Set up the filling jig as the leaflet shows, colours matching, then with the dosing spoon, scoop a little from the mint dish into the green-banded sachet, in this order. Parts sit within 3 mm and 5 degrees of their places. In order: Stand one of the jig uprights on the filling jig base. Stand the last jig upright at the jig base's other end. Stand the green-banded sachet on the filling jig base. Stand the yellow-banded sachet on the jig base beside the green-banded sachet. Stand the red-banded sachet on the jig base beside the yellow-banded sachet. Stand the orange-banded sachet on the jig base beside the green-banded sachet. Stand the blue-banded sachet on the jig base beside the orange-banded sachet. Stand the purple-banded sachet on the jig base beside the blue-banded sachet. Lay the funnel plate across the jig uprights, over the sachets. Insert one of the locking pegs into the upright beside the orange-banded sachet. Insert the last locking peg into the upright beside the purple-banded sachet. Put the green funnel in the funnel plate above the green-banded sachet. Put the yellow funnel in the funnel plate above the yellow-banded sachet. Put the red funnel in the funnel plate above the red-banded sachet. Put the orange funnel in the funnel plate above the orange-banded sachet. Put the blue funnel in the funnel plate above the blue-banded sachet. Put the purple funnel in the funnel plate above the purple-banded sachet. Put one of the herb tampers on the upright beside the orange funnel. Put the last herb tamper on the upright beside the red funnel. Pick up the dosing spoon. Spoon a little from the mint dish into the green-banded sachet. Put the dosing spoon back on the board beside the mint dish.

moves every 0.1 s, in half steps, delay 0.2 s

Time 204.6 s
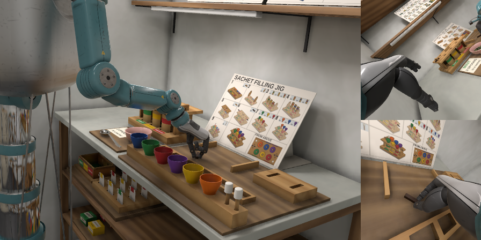C515 R523618575504598520598500482000t515537625i516558626m506544569e447549520 L381566671549586514418551477096t515512623i521394624m504394625e289540608

R500460507500496500500
R497444522500484500500t501508498m500500497
R494434540500472500500
R491440550500466500500
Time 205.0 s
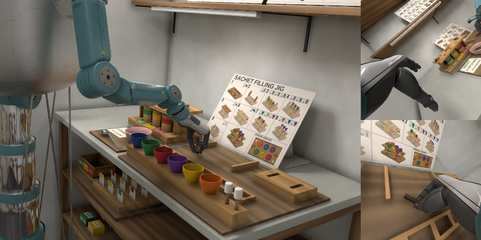C515 R523611578503598521599500487000t515537624i516557626m506544566e448548518 L381566671549586514418551477096t515512623i521394624m504394625e289540608

R492450556500464500500e548480485
R492456556499462502500
R492456556500462503500
R491456557502462501500
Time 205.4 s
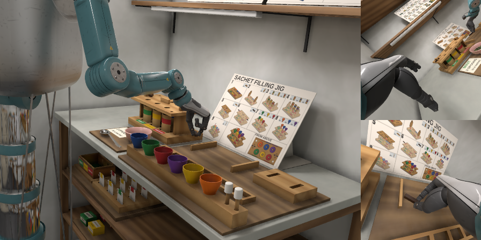C515 R521599589498598520599500513000t515537625i516557626m506544565e457544515 L381566671549586514418551477096t515512623i521394624m504394625e289540608

R491456557502462501500
R492456556500462500500
R493458554500464500500
R494468547502470501500
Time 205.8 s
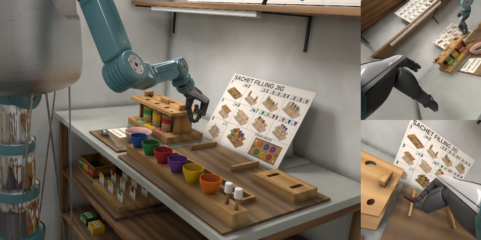C515 R519590601492598519592500540000t515537625i516557626m506544565e469540516 L381566671549586514418551476096t515512623i521394624m504394625e289540608

R496480537502476501500
R498494523500484500500
R499504512500492500500
R499506504
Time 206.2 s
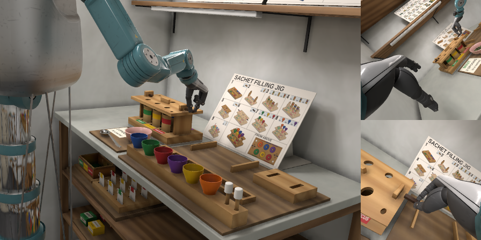C515 R518585609489598517583500556000t515537625i516557626m506544565e476536519 L381566671549586514418551476096t515512623i521394624m504394625e289540608

R500506500
hold
hold
hold
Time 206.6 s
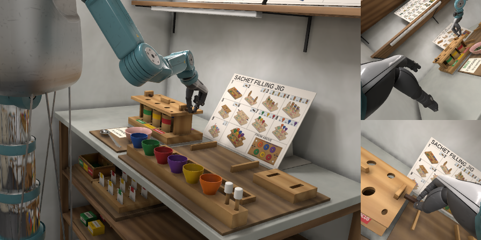C515 R518586609488598517582500557000t515537625i516557626m506544565e476536519 L381566671549586514418551477096t515512623i521394624m504394625e289540608

R498500503503502500500
R495502504504504498500
R495502504505506496500
R495504504505506496500
R494504508
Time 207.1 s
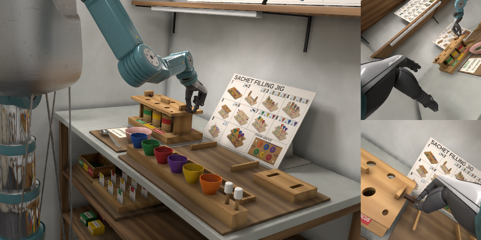C515 R517587610490598519583498555000t515537625i516557626m506544565e474538519 L381566671549586514418551477096t515512623i521394624m504394625e289540608

R492502511
R491500513
R490500515
R487500518
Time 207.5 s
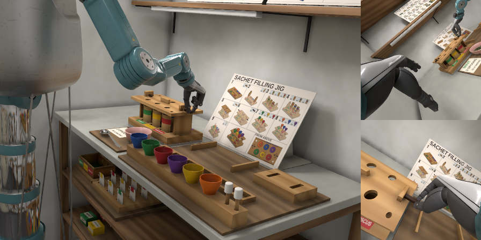C515 R516587612491597521585496553000t515537625i516557626m506544565e472540521 L381566671549586514418551476096t515512623i521394624m504394625e289540608

R486500520
R487500518
R490500515
R493500510
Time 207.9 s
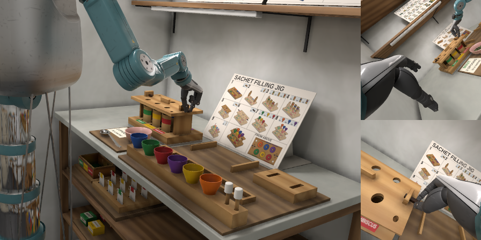C515 R513587616491597521584496553000t515537625i516557626m506544565e471541524 L381566671549586514418551476096t515512623i521394624m504394625e289540608

R497500505
hold
hold
hold
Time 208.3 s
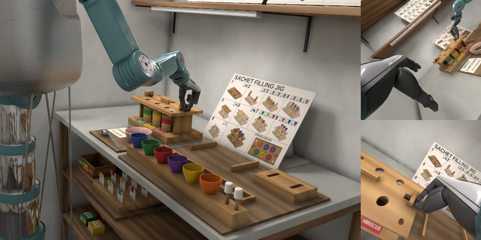C515 R512587618491597521584496553000t515537625i516557626m506544565e471542525 L381566671549586514418551477096t515512623i521394624m504394625e289540608

Rt501504499i501496498
Rt500501500i500499500
Rt500499500i500501500
Rt500498500i500501500
Rt500497500i500502500
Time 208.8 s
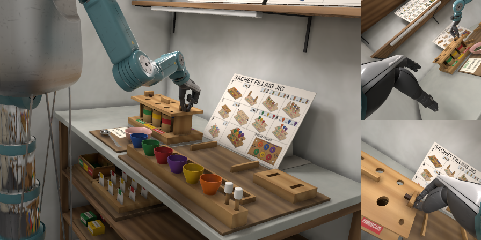C515 R512587618491597521584496553000t515536625i516559626m506544565e471542525 L381566671549586514418551477096t515512623i521394624m504394625e289540608

Rt500497500i499503500
Rt500492500i499507500m500500502
Rt500492499i499505499m500500504
Rt501492499i500503499
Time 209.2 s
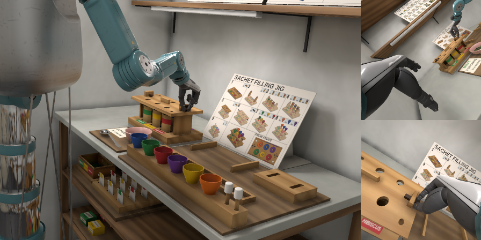C515 R512587618491597521584496553003t515534625i515561626m506544565e471542525 L381566671549586514418551477096t515512623i521394624m504394625e289540608

hold
Rt500501500m500500502
Rt500503501m500500502
Rm500500502
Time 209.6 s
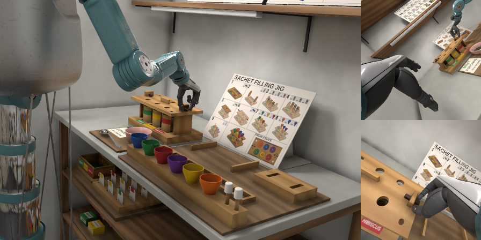C515 R512587618491597521584496553014t515526624i515565625m506544569e471542525 L381566671549586514418551477096t515512623i521394624m504394625e289540608

Rm500500502
Rt500502500i500499500m500500502
R501492498m500500502
R505474493m500500502
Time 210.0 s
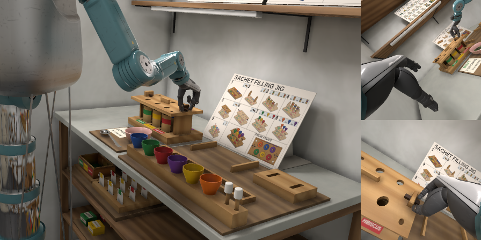C515 R512587618491597521584496553011t515528625i515565625m507544571e471542525 L381566671549586514418551477096t515512623i521394624m504394625e289540608

R502458477498500499500t500494500i500506500m500500502
R493452451497500498500t500488500i500512500
R479466429494498498500t500483500i500516500e497474432
R465494414492498497500t500482500i500518500e478476421
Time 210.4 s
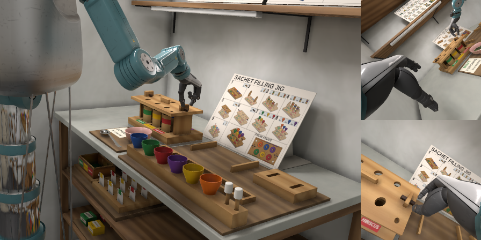C515 R512579612492598520585496553017t515524625i515570625m507544574e472539520 L381566671549586514418551477096t515512623i521394624m504394625e289540608

R457516408491498496500t500486500i500513500
R454524406491498496500i500508500
R454526406490498497500
R454528406490500497500
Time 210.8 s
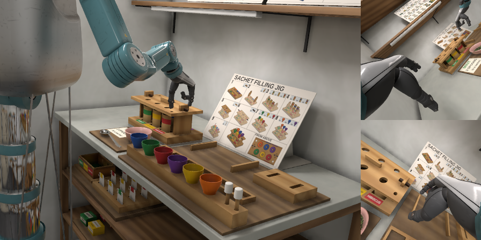C515 R503581593495599514583497555044t515506625i515588625m507544574e464535502 L381566671550586514418551477096t515512623i521394624m504394625e289540608

R453528408491498496500
R453526408491498496500e434456434
R454526406491498496500e435450439
R456528407490498497500e432450447
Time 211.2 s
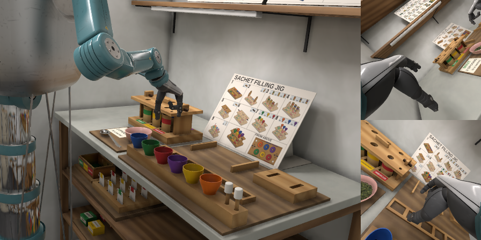C515 R493586573497600507583498556046t515505625i515589625m507544574e450527487 L381566671550586514418551477096t515512623i521394624m504394625e289540608

R459526419492498497500e437456460
R468526438494500498500
R480524459496500499500
R491518479
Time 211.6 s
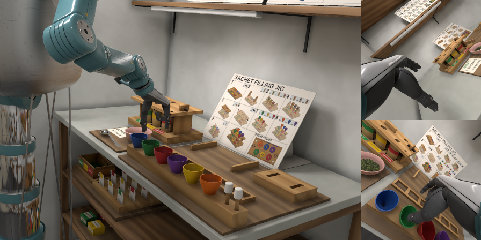C515 R485592555500600501582499557046t515505625i515589625m507544574e437518478 L381566671550586514418551476096t515512623i521394624m504394625e289540608

R496514492
hold
R500504500
R500502500498500499500
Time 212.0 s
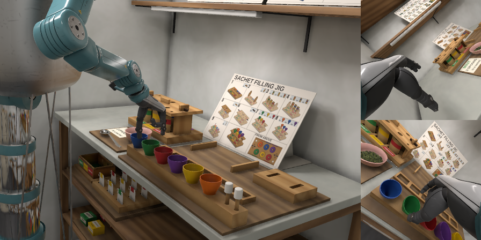C515 R484595552500600501582500557046t515505625i515589625m507544574e434517478 L381566671549586514418551477096t515512623i521394624m504394625e289540608

hold
hold
R500512500
R500526500
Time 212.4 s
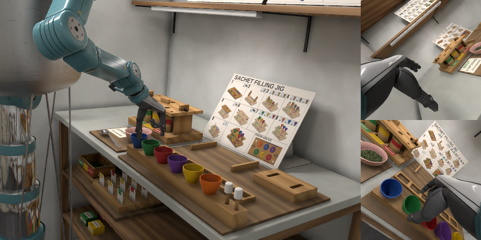C515 R484595552500600500582500557046t515505625i515589625m507544574e434518478 L381566671549586514418551477096t515512623i521394624m504394625e289540608

R500532500
R500530500
R498520499
hold
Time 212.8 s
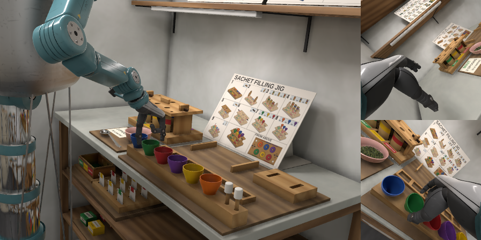C515 R484601552500600500582500557046t515505625i515589625m507544574e433521480 L381566671549586514418551476096t515512623i521394624m504394625e289540608

hold
Rt500502500i500498500
Rt500507500i500492500
Rt500511500i500489500
Rt500502500i500497500
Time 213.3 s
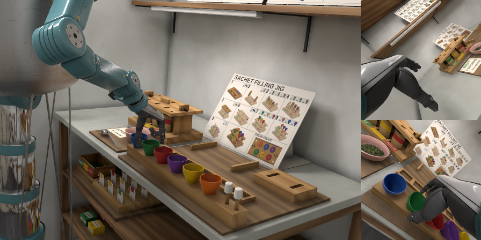C515 R483602552500600500582500557043t515507625i515586625m507544574e433521480 L381566671549586514418551477096t515512623i521394624m504394625e289540608

Rt501514499i501486499m500500498
Rt502527495i503473495m500500497
Rt503536491i504465490m500500497
Rt502534491i503467490m500500497
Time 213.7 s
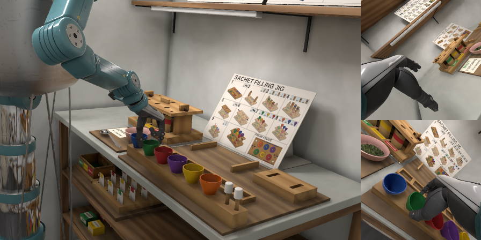C515 R483602552500600500582500557032t516514625i516578626m507544572e433521480 L381566671549586514418551476096t515512623i521394624m504394625e289540608

Rm500500497
Rt502528494i502472493m500500497
Rt501521496i503478496m500500497
R500496500t501514498i503486498m500500497
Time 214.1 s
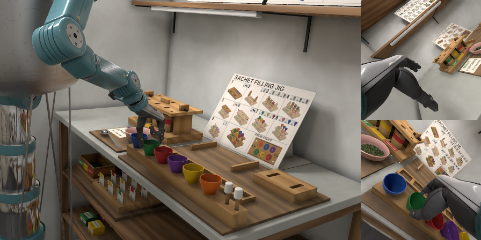C515 R483602552500600500582500557031t515515625i514578625m507544569e433521480 L381566671549586514418551477096t515512623i521394624m504394625e289540608

R500480500t500510499i501490499m500500497
R502458501t500508499i501492499m500500497
R507430505t500507499i500493499m500501498
R516414512t500510499i501490499
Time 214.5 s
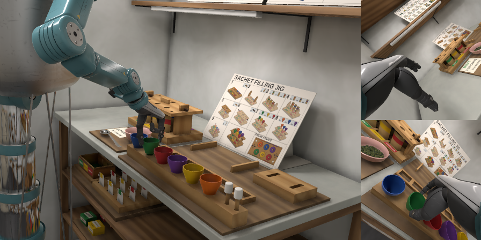C515 R484597552500600500582500557033t515513625i515579625m507544565e433519479 L381566671549586514418551477096t515512623i521394624m504394625e289540608

R542420530t501515498i502486498e532502503
R564436548t501522496i502480496e537544531
R576446559i502479496e558556546
R577448564m500500499e584544547
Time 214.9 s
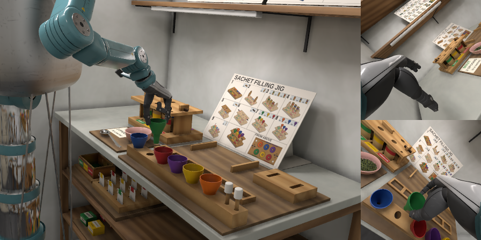C515 R492581558500600500582500557033t515514624i516578625m507545564e440519480 L381566671550586514418551477096t515512623i521394624m504394625e289540608

R571448570t502520497i502481497
R559446576t501518497i501482497
R541442583t501517498i501483498
R525442589i501484498
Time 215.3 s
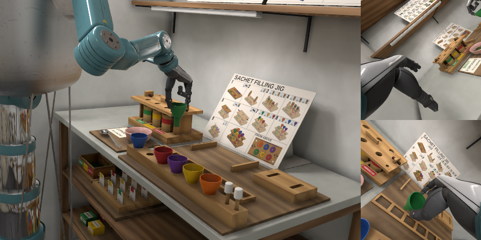C515 R507570573500600500582500557032t515514624i515578625m507545563e460527491 L381566671549586514418551476096t515512623i521394624m504394625e289540608

R504444594t501516498e589508583
R486444596t501515498i502485498
R470446594t501514498i502486498e578490590
R458448590t501513499i502487498e569486596
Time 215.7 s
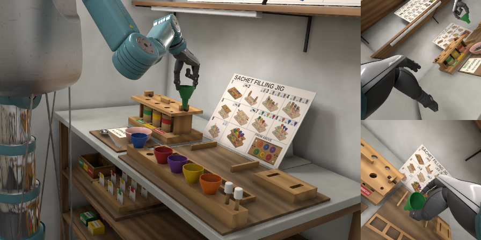C515 R508558593500600500582500557033t515514624i515579626m507545563e478529509 L381566671549586514417551476096t515512623i521394624m504394625e289540608

R452452588i501487498e555490605
R450452587t501515498i501485498
R449452589t501517497i501484497
R449452589t501518497i501483497
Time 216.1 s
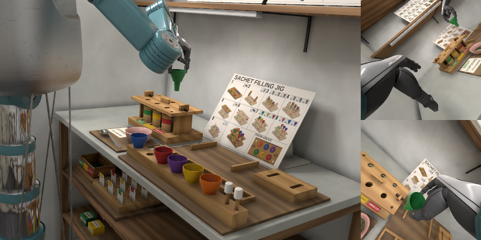C515 R499547611501600499582500557033t515514625i515578625m507545563e490527531 L381566671549586514417551476096t515512623i521394624m504394625e289540608

R451452590i501484497
R448452591t501517498e494484623
R447456592502498501500e510450610
R447464592e513434600
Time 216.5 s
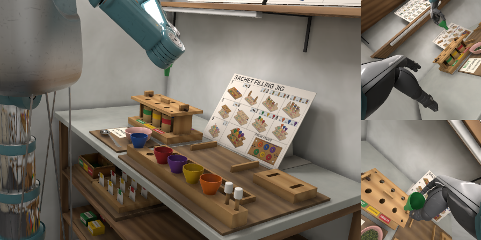C515 R488537631500600499582500557033t515514624i515578625m507545563e490526558 L381566671549586514417551476096t515512623i521394624m504394625e289540608

R451492590t501516498i502485498e487460587
R450524587e463496572
R456560572e459520544
R467586553
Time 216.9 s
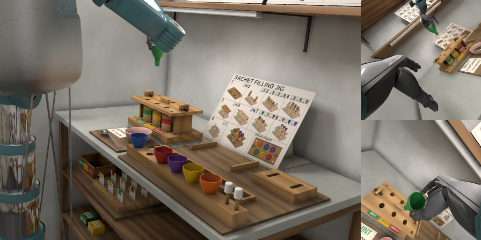C515 R477535650500600499582500557033t515514624i515578625m507545563e488518578 L381566671549586514417551476096t515512623i521394624m504394625e289540608

R481604533
R488610521
R493600510
R495584504
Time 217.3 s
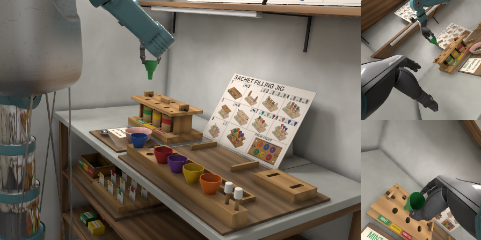C515 R472555658500600499582500557033t515514624i515578625m507545563e481525579 L381566671549586514417551476096t515512623i521394624m504394625e289540608

R499558502
R500534500
R500516500
R498510499
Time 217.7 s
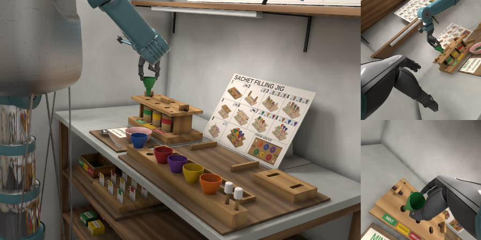C515 R472568659500600500582500557033t515514624i515578625m507545563e479529577 L381566671549586514418551477096t515512623i521394624m504394625e289540608

hold
hold
hold
R500516500503502500500
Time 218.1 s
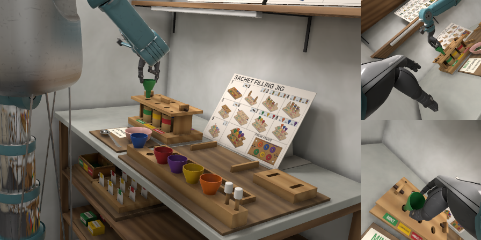C515 R472569659500600500582500557033t515514624i515578625m507545563e478530576 L381566671549586514418551477096t515512623i521394624m504394625e289540608

R500532500e500504493
R500542500
R503540500
R500532500
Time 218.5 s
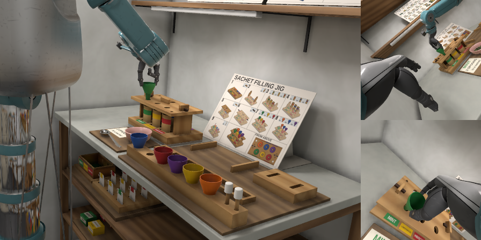C515 R472575659500600501582499557033t515514624i515578625m507545563e478531576 L381566671549586514418551477096t515512623i521394624m504394625e289540608

R498520499
R500510500
R500504500
hold
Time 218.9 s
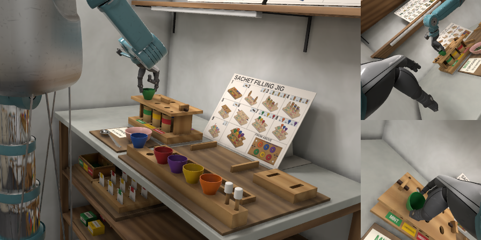C515 R472580659500600501582499557033t515514624i515578625m507545563e477532575 L381566671549586514418551477096t515512623i521394624m504394625e289540608

R500500500
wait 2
Rt501508499i501492499
Rt501500500i500499500
Rt500499500i500501500
Rt500499500i500502500
Rt500498500i500502500
Rt500497500i500503500
Rt500495500i500506500m500499504
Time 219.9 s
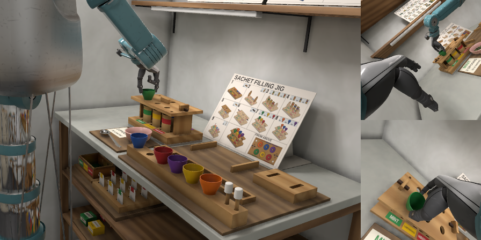C515 R472580659500600501582499557036t515511624i515581625m507545563e477532575 L381566671549586514418551477096t515512623i521394624m504394625e289540608

Ri500505500m500498507
Rt500498500i500503500m500499509
hold
Rm500501504
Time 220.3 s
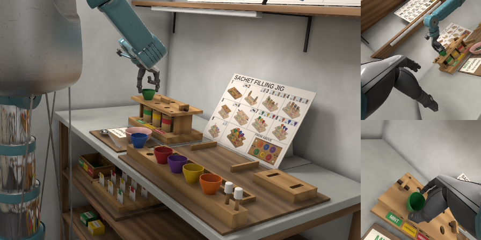C515 R472580659500600501582499557042t515507624i515586625m507543569e477532575 L381566671549586514418551477096t515512623i521394624m504394625e289540608

hold
Rm500500502
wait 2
R501480498
R501464498
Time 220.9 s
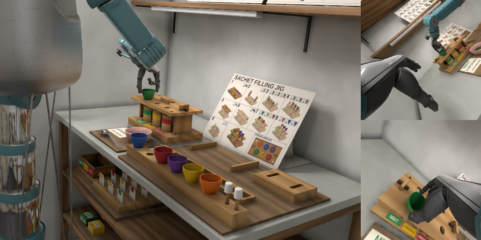C515 R472580659500600501582499557043t515507624i515586625m507543574e477532575 L381566671549586514418551477096t515512623i521394624m504394625e289540608

R500470500e488510496
Re463534491
Re448542487
Re442542488
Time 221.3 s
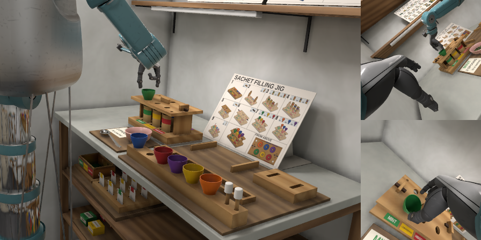C515 R472575659500600501582499557043t515507624i515586625m507543574e474534574 L381566671549586514418551477096t515512623i521394624m504394625e289540608

Re437538492
Re435534495
R500500500e432528499
Re428524501
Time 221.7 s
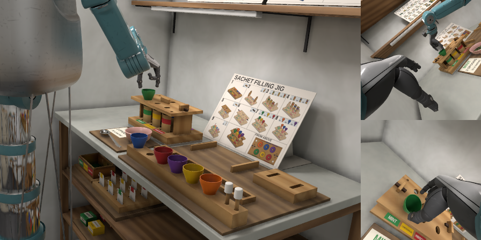C515 R472575659500600501582500557043t515507624i515586625m507543574e461542573 L381566671549586514418551476096t515512623i521394624m504394625e289540608

R504496491t500498500i500503500e442520495
R512484459e498514469
R522474427i500502500e540512440
R528486405e532516417
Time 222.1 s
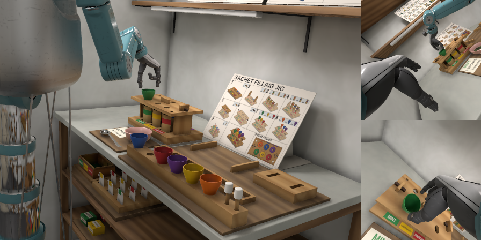C515 R473573655500600501582499557045t515506624i515588625m507543574e452547570 L381567672550586514418551476096t515512623i521394624m504394625e289540608

R530504396e515518403
R529514393
R529516393
R532516393
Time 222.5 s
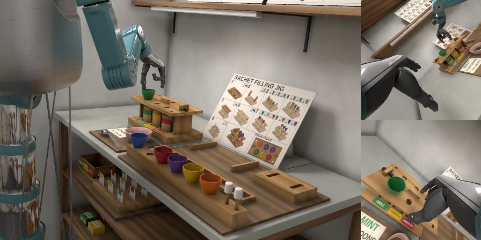C515 R479573634500600501582499557046t515505624i515589625m507543574e457550550 L381566671550586514418552477096t515512623i521394624m504394625e289540608

R534516394
R532516393
R531516394
R531516394
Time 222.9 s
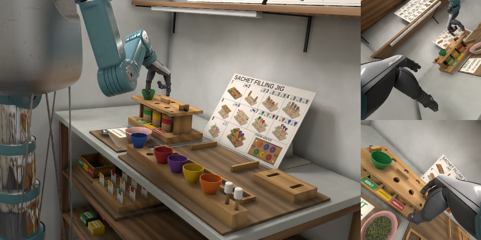C515 R486576611500600501582499557046t515505624i515589625m507543574e458548526 L381566671550586514418552477096t515512623i521394624m504394625e289540608

R532518393
R532518393
R532516393
R531516394e482432408
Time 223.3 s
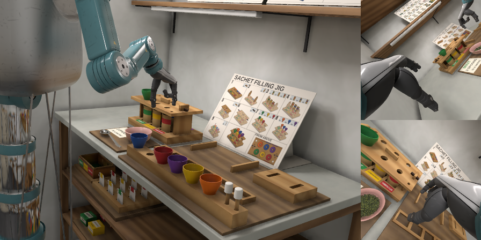C515 R493580588500600501582499557046t515505624i515589625m507543574e456538502 L381566671550586514418552477096t515512623i521394624m504394625e289540608

R531516394497500500500e482428418
R532516393e471430430
R530516392e449446447
R530516392e437464460
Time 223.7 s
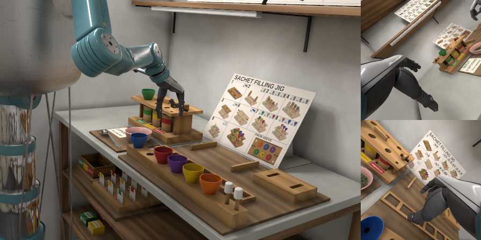C515 R499583565500600500582500557046t515505624i515589625m507543574e451523484 L381566671550586514418551477096t515512623i521394624m504394625e289540608

R532516393e441474473
R532518393e452474478
R532518393e470470481
R532518393e485464480
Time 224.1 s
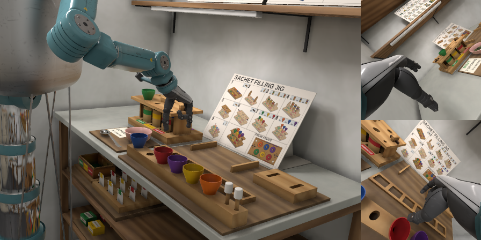C515 R506586542500600500582500557046t515505624i515589625m507543574e439516477 L381566671550586514418551477096t515512623i521394624m504394625e289540608

R531516394e490472486
R531516394e490486493
R530516396e491500499
R525516413e493516507
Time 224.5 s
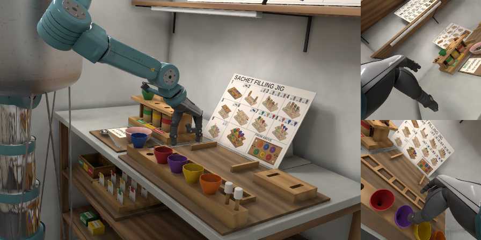C515 R513590519500600500582500557046t515505624i515589625m507543574e437510474 L381566671550586514418551477096t515512623i521394624m504394625e289540608

R518518437e492528514
R510518465e496524512
R504516483e500514507
R501510496
